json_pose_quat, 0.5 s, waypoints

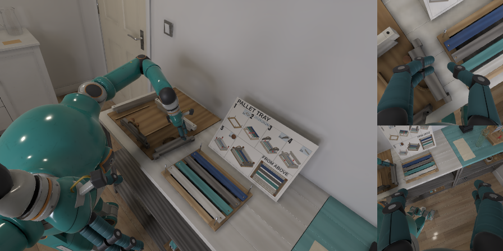R 283 -324 1258, 63 26 -73, 32 -95 -6, 126, tips 0 -75 146, 12 74 147, -12 74 147. L 463 224 942, 37 -2 -93, 5 -100 4, 25, tips 0 23 145, 12 -19 146, -12 -19 146. Base. Camera 351 -550 1683, 12 74 -66, 99 -8 10
{"right": {"position": [0.283, -0.324, 1.258], "rotation": [0.085, -0.920, -0.138, -0.356], "gripper": 0.126, "thumb": [0.000, -0.075, 0.146], "index": [0.012, 0.074, 0.147], "middle": [-0.012, 0.074, 0.147]}, "left": {"position": [0.463, 0.224, 0.942], "rotation": [0.014, 0.982, 0.027, 0.188], "gripper": 0.025, "thumb": [0.000, 0.023, 0.145], "index": [0.012, -0.019, 0.146], "middle": [-0.012, -0.019, 0.146]}, "base": [0.000, 0.000, 0.000]}

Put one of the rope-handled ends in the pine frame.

{"right": {"position": [0.283, -0.323, 1.258]}, "left": {"position": [0.383, 0.300, 0.894], "rotation": [-0.001, 0.962, 0.272, 0.012], "gripper": 0.028, "thumb": [0.000, 0.024, 0.145], "index": [0.012, -0.022, 0.146], "middle": [-0.012, -0.022, 0.146]}}
